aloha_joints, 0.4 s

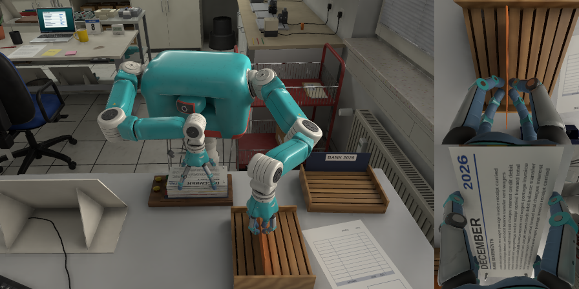R joints 88 10 -67 89 -100 96 128, 377 72 820, 1 -1 -100, -83 56 -2, 126, tips 0 -82 117, 81 0 118, 0 81 118, -83 0 116. L joints 73 44 -42 63 -110 105 173, 599 312 854, 0 0 -100, -83 56 0, 15, tips 0 14 123, 14 0 123, 0 -14 123, -14 0 123. Torso joints 322. Base. Camera 1230 325 1583, -80 -17 -57, -19 98 -2
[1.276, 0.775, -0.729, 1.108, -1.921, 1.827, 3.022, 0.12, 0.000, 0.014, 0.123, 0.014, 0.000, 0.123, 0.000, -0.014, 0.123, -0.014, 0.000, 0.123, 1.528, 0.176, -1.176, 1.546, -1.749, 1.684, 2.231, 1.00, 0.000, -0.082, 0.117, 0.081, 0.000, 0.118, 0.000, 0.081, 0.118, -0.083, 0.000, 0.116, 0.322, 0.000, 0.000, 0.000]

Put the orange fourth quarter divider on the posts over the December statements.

[1.276, 0.775, -0.729, 1.109, -1.921, 1.827, 3.022, 0.00, 0.000, 0.007, 0.123, 0.006, 0.000, 0.123, 0.000, -0.005, 0.122, -0.006, 0.000, 0.123, 1.539, 0.179, -1.165, 1.551, -1.737, 1.694, 2.234, 1.00, 0.000, -0.087, 0.114, 0.087, 0.000, 0.114, 0.000, 0.087, 0.114, -0.088, 0.000, 0.113, 0.322, 0.000, 0.000, 0.000]
